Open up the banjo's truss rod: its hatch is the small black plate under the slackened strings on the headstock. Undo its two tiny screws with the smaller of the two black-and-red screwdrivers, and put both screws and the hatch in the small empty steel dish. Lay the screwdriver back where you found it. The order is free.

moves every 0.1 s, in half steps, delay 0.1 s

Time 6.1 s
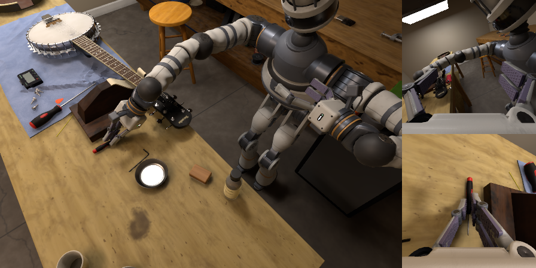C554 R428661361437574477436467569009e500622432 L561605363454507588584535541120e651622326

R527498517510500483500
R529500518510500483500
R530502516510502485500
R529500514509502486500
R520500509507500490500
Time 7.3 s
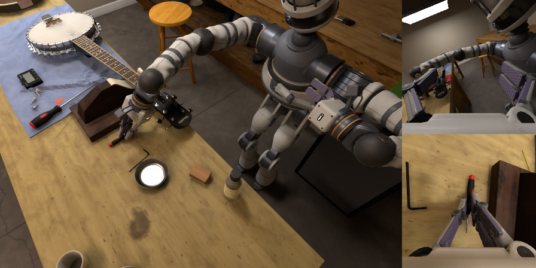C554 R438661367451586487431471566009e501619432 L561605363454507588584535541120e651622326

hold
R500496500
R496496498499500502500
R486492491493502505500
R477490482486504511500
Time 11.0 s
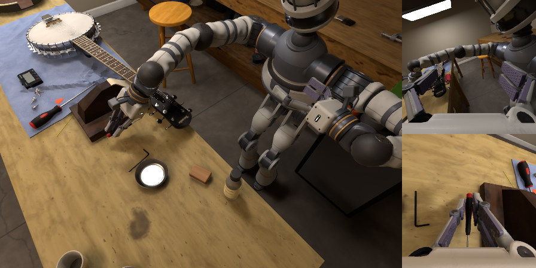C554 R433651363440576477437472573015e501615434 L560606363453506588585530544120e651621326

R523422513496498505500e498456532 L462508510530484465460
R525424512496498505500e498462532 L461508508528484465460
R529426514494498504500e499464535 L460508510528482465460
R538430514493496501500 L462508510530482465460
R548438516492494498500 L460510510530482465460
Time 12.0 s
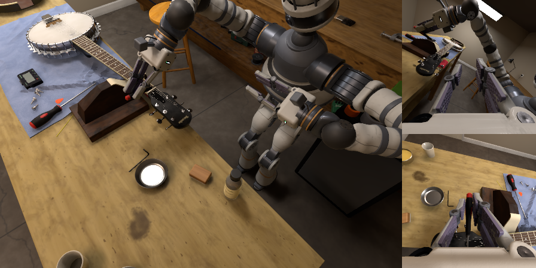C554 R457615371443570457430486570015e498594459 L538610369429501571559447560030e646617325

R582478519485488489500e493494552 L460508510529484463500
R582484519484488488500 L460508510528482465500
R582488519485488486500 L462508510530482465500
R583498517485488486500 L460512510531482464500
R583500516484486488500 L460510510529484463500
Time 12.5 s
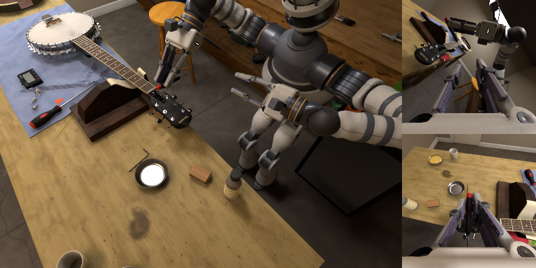C554 R476611376454568443423501563015e496593473 L528612372422506562533420550030e640609326

R583502517484486488500e492512536 L462508510528484465500
R577502515486486487500 L464508510526484468500
R549504508 L478506505517488479500
R519500502497496496500
hold
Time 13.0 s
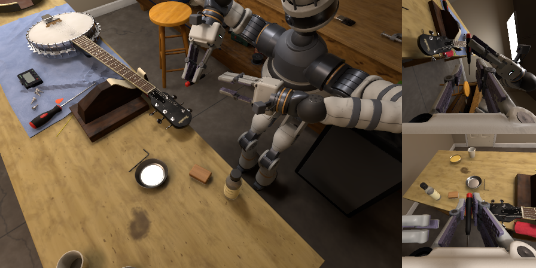C554 R496611380467564431417515554015e495594481 L519614374417516554501405531030e633598330

L500500500
L496500503500500500493
L481504517
L462508533
L456512541
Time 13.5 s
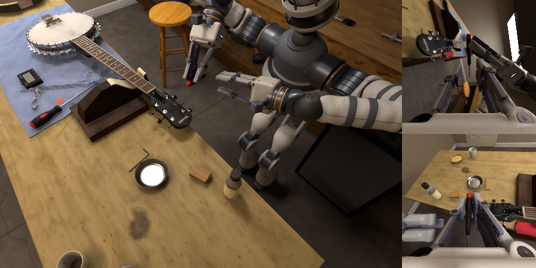C554 R496611380467564430417516554015e495594482 L518614375417516554501405531030e631598330

L457510539e445504498
L465508532e453504500
L471508524e461508499
L475506519e468510498
L480504515e474510499
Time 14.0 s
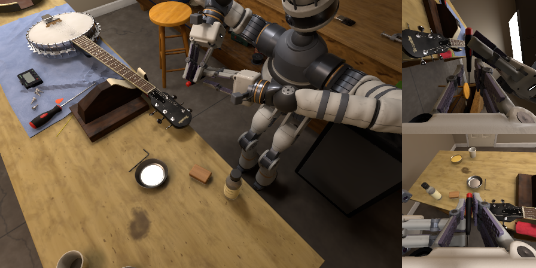C554 R496611380467564430417516554015e495594482 L507617385417517554501405531023e618598330

L488502507e485506499
Le496504498
hold
hold
L500500500502500501477
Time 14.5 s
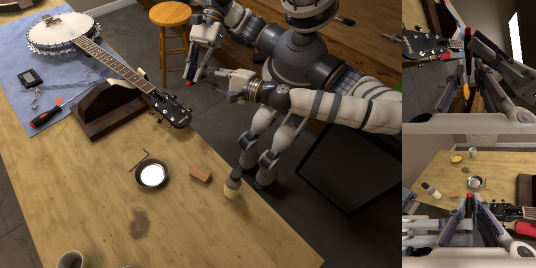C554 R496611380467564430417516553015e495595481 L504617386417516554501405531023e614600330

hold
hold
hold
hold
hold
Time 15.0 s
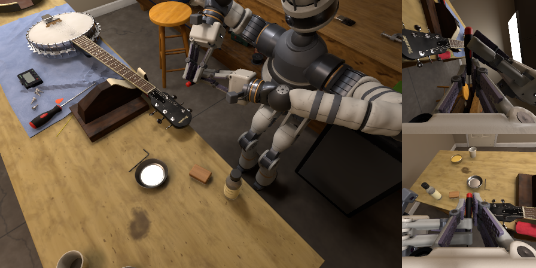C554 R496611380467564430417516554015e495595481 L504618386417516554501405530009e614600329

hold
hold
R500500500500500500517
hold
hold
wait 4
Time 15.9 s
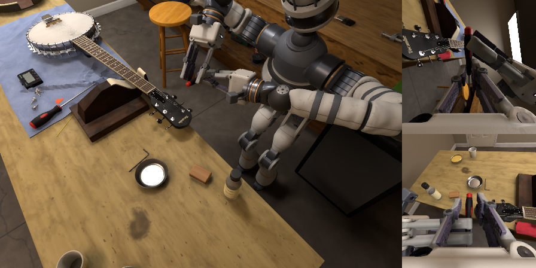C554 R496611380467564430417516554032e495595481 L504618386417516554502405530009e614600329

hold
R499488506 L500500500465506521500
R499476511 L500502500433514543500
R508472521 L500500500419518554500
R515476529 L498502499419518554500
R518480533 L500502500421516553500
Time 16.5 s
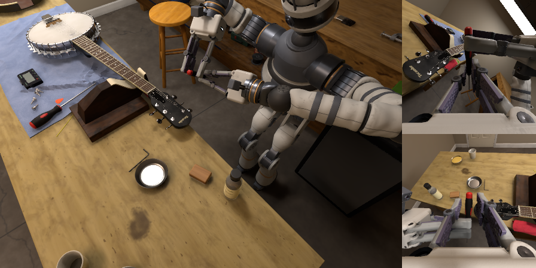C554 R496607382467564430417516553032e496593483 L504618386418516554527427563009e614601329

R518486533 L500500500421516553500
R519492529 L499500497421516553500
R519500529e496510513 L499500497419518552500
R518510527e488518506 L498500499419518552500
R519520525e490518511 L498500499419516552500
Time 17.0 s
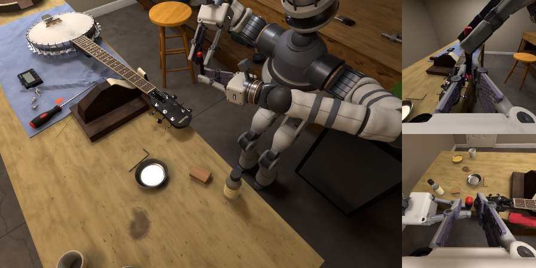C554 R502605391467563430417516553032e497593489 L504618386419516556558515580009e613604328

R519528520 L500498500421516553500
R517532515 L500500500427516550500
R512522508 L500498500451510532500
hold
L500500500
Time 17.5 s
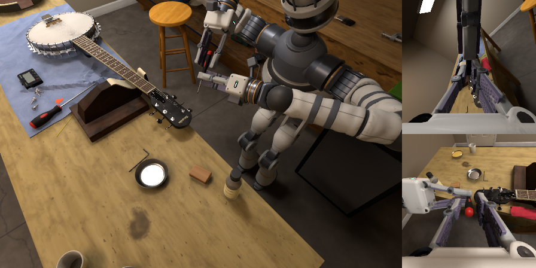C554 R506611395467563430417516554032e495596492 L504618386419517556547575546009e613606327

hold
hold
hold
R498498499500500500468
hold
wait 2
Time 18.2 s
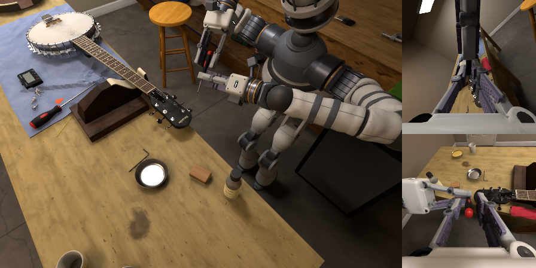C554 R506610395467564430417516554032e495596492 L504618386419517556547575546009e613605327

hold
hold
hold
L501500498500500500500
hold
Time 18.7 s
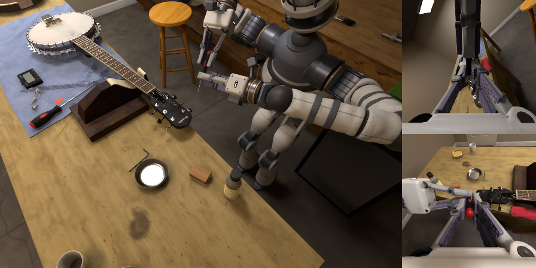C554 R506610395468564430417516553013e495596492 L504618386419517556548575546009e613606327

hold
R499500502 L500500500500500500525
hold
hold
hold
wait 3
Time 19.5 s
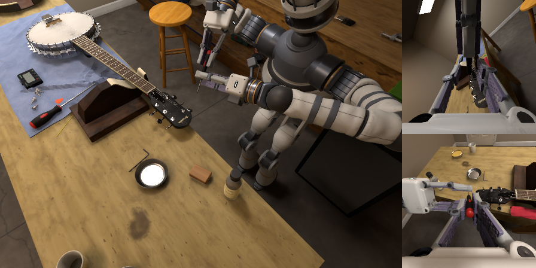C554 R506610395467564430417516554012e495596492 L504618386419517556547575546035e613606327

hold
L527496482
R498500499498506495500 L553490463
R488500501492530470500 L566486454
R477500502487556443500 L565486456
R469500505484572430500e502490486 L563486457
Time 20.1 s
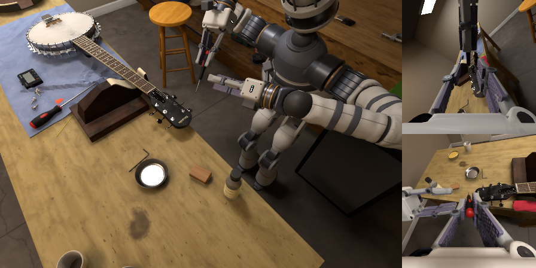C554 R505610396467565432424525560012e496596492 L513616380419517556547575546035e623608325

R470498503484576432500e502490481 L557486459
R470498503483580434500e504488482 L537492473
R470500503484582437500e508486484 L513498491
R469500505482584440500e509484482
R469500505483584443500
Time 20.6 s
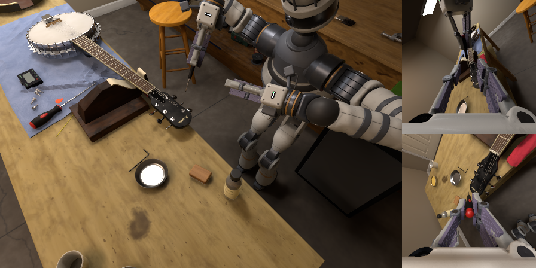C554 R496610397468577446515561578012e497593488 L524614372419517556547575546035e636612324

R471496504483586448500e502492477
R470500503483590448500e499498471
R470500503483590452500e502494472
R470500503484592455500e508488475
R471498504483594456500e511484477
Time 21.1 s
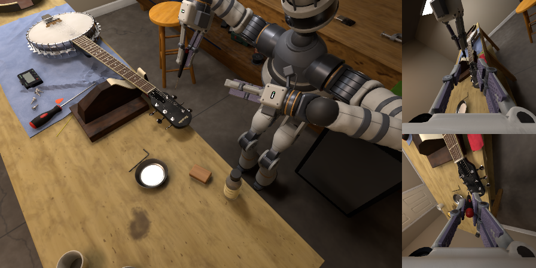C554 R488610398469586459587543524012e497591482 L524613372419517556548575546035e636612324

R470500503484596459500e512484475
R470500503484598464500e513484473
R472500502485598466500e514486471
R475502501485598471500e512488470
R475504501484598473500
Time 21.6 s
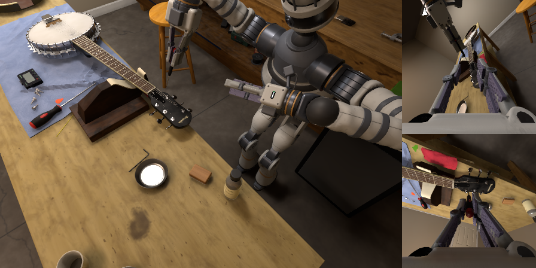C554 R481610398471592472585511448012e501587475 L524613372419517556547575546035e636612324

R476504500484598477500
R477508498484602477500
R479506497483602481500e511496468
R481508498483602485500
R481512498484602488500
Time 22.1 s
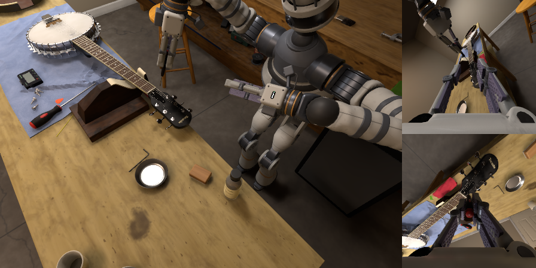C554 R474612398473595487500486401012e504585466 L524614372419517556548575546035e636612324

R485510495484602488500
R486512493485600490500
R483512494483602494500
R483512494484604497500
R485512495486602498500e507512461
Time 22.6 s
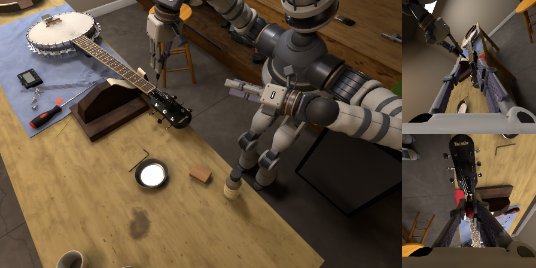C554 R469615397475597498419478445013e508584457 L524613372419517556548575546035e636612324

R486514493487602500500e505516458
R486514493488596501500e508518455
R491508496493560501500
R498504499497522501500
R502498501499504502500
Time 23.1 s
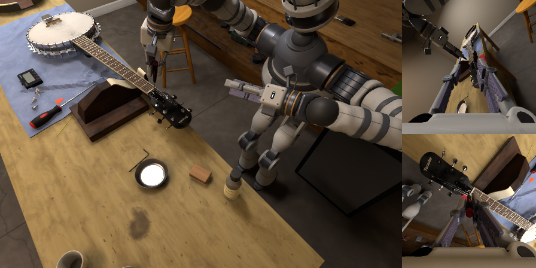C554 R466618396477597506404477516013e510588446 L524614372419517556548575546035e636612324

hold
hold
R496506498
R495512496
R495516497
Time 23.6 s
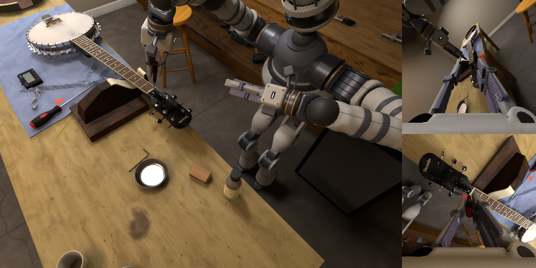C554 R466618395477597506404476516013e510587447 L524613372419517556548575546035e636612324

R496516500500492500500
R499510502510456498500
R500508500520416494500 L500500500
R498508499526396492500
R498506499527390491500e489512499
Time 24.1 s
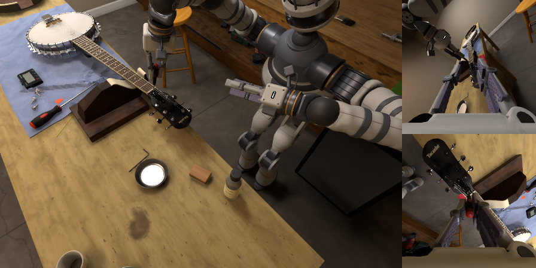C554 R466620395476597506406478475013e509588448 L525613372419517556547575546035e636612324

R499506502526390492500
R497506501526392492500
R500506500528392493500
R500506500528390493500
R499506502528390493500e489510504
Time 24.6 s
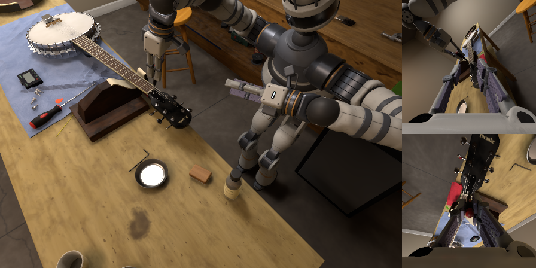C554 R466620395476597506470499405013e507589449 L525613372419517556547575546035e636612324

R496506503527390491500
R496506503527390491500
R496506503526392492500
R497506501528390493500
R497506501528390493500e491510500
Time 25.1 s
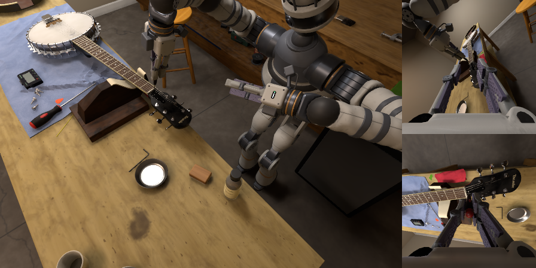C554 R466620396477597505563519425013e506590449 L525613372419517556548575546035e636612324

R497506501528390493500
R495506502526392492500
R495506502526392492500
R496506500528390493500
R496506500528390493500
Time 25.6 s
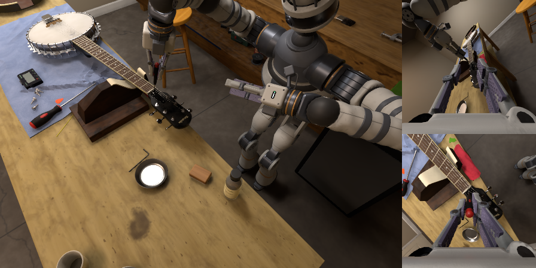C554 R466620396477597505596522517013e505591449 L525613372419517556547575546035e636612324

R496506500528390493500
R496506500527392495500
R496506498527392495500
R495506497528390493500
R495506497528390493500
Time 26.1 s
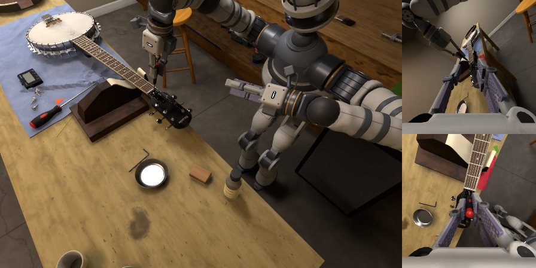C554 R466620396477597506538504592013e505591449 L525613372419517556547575546035e636612324

R496506498528390493500
R496506500525390494500
R496506498526390492500
R496504498525398494500
R499500497517434497500
